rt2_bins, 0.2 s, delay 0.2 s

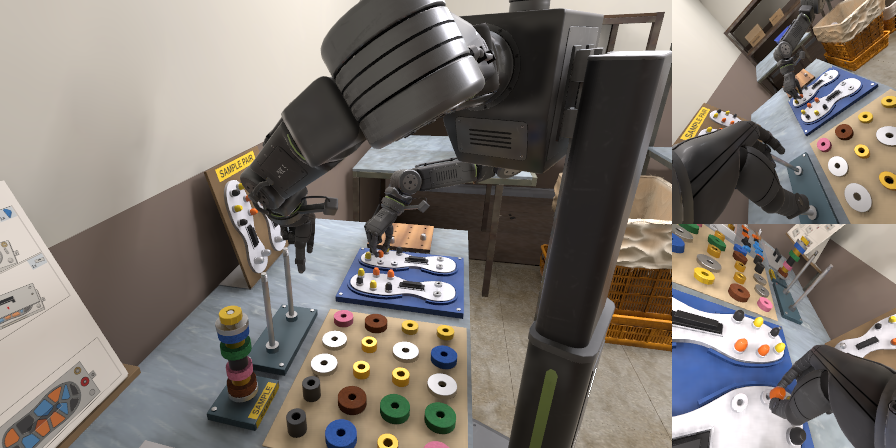R 364 -33 58, 0 -1 -100, 26 96 -1, 5, tips 13 28 104, 13 52 105, 5 38 53, -8 36 47, -19 35 43. L 263 342 238, 0 0 -100, -54 84 0, 38, tips 13 -5 104, 12 -73 105, 5 -36 63, -9 -33 55, -18 -33 50. Base. Camera -195 779 572, 61 -69 -40, -76 -65 -3

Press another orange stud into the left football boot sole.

0 128 128 128 128 128 128 255 128 128 128 128 128 128 128 128 128 128 128 128 128 128 128 128 128 128 128 128 128 136 128 128 128 128 128 128 128 128 128 128 128 128 128 128 128 128 128 128
